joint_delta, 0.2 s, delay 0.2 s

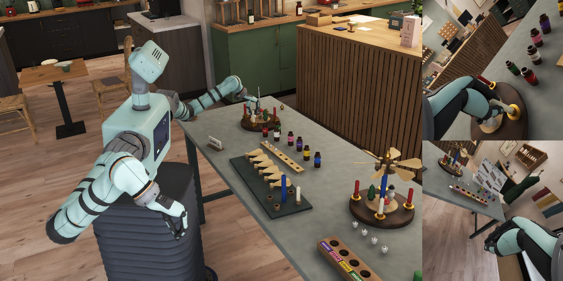R joints -20 75 67 110 125 -115 45, 320 -545 311, 0 0 -100, 100 -8 0, 0, tips 12 36 104, 18 44 105, 3 41 105. L joints 0 54 42 88 81 -92 21, 379 660 104, 1 -1 -100, -94 -35 -1, 6, tips 13 -29 105, 18 -49 106, 4 -46 105. Torso joints 228. Base. Camera 602 -1241 928, -21 87 -45, 98 19 -10

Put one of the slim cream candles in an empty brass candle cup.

Rt500504499i500498499m500499499 L500491496497490511491494t501489497i499512496m500501500 B500500500
